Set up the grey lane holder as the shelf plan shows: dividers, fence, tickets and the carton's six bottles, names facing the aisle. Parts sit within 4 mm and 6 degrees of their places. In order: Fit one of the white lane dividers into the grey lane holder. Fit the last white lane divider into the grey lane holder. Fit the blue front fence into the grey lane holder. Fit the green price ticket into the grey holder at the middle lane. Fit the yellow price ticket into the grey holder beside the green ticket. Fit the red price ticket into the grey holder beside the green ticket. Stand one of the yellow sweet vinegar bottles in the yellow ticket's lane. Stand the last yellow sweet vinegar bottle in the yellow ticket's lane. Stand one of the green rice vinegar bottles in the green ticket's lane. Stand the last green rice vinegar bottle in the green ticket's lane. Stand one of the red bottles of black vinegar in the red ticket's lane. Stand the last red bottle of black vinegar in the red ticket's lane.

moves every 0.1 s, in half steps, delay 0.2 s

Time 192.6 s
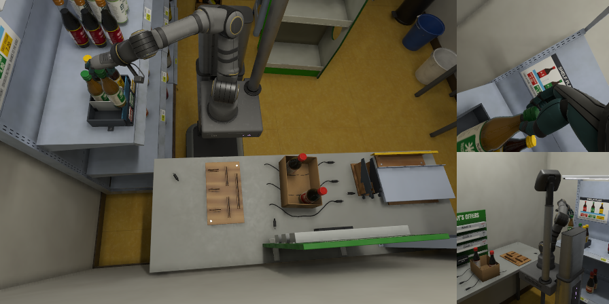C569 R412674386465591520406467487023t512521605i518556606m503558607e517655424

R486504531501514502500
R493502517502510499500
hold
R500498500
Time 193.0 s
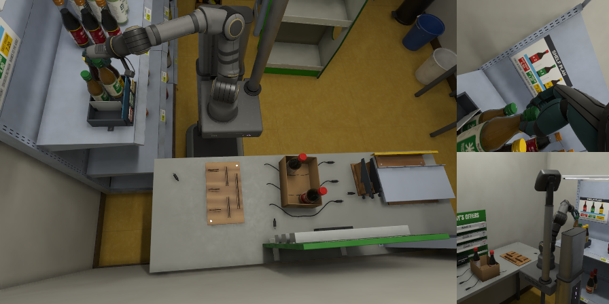C569 R409675393467591524406466497023t512521605i518556606m503558607e517654422

R501498497
hold
hold
hold
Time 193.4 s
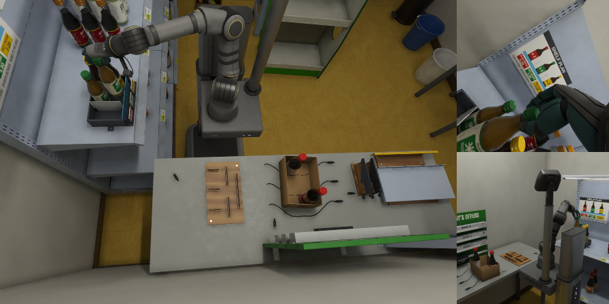C569 R409676393467591525406467498023t512521605i518556606m503558607e517654422

hold
R503498496
hold
hold
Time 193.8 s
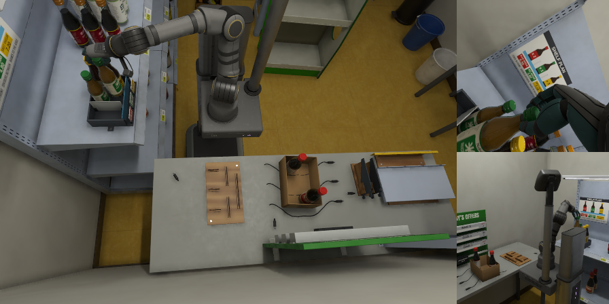C569 R409676393467591525406467497023t512521605i518556606m503558607e517654422

R503496496
hold
hold
hold
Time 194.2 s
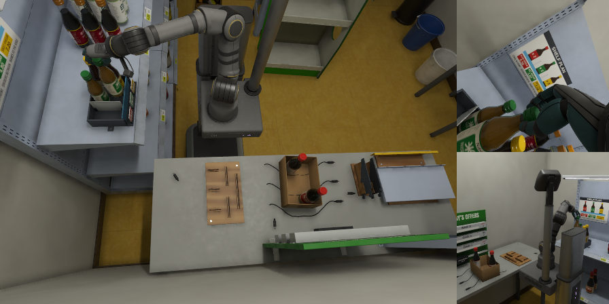C569 R409676393467591525406467497023t512521605i518556606m503558607e517654422

hold
hold
hold
R500502496
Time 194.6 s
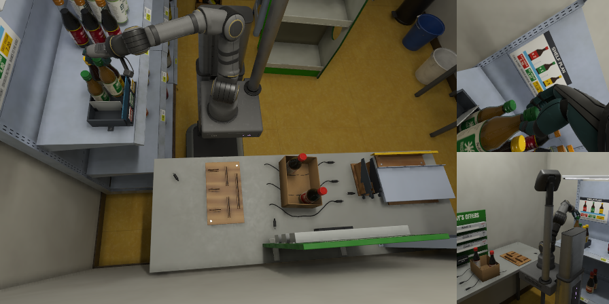C569 R409676393467591525406467497023t512521605i518556606m503558607e517654422

R498508496
R496520497501498502500
R494528496
R494540496501496502500e501502506
